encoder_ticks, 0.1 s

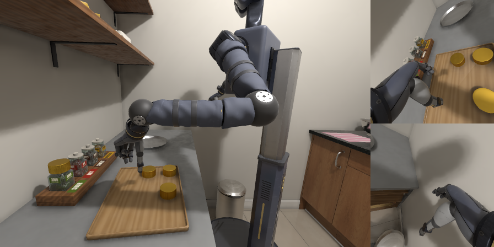R joints 102 85 -129 125 39 -44 63, 442 -359 221, 0 0 -100, 100 0 0, 96, tips 15 -12 123, 21 106 124, 4 106 125, -13 107 122, -28 104 102. L joints -46 29 54 103 80 -64 -52, 219 562 129, 0 1 -100, -99 16 0, 75, tips 15 -2 125, 24 -92 126, 6 -92 125, -10 -40 66, -21 -39 59. Torso joints 882. Base. Camera -249 866 395, 61 -76 -22, -78 -63 2
3213,3020,577,3470,2494,1546,2765,96,15,-12,123,21,106,124,4,106,125,-13,107,122,-28,104,102,1519,2379,2664,3218,2957,1324,1455,75,15,-2,125,24,-92,126,6,-92,125,-10,-40,66,-21,-39,59,882,0,0,2048

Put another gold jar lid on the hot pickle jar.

3212,3019,577,3470,2494,1546,2766,96,15,-12,123,21,106,124,4,106,125,-13,107,122,-28,104,102,1476,2310,2661,3256,2974,1327,1383,75,15,-2,125,24,-91,126,6,-92,125,-10,-40,65,-22,-39,59,882,0,0,2048
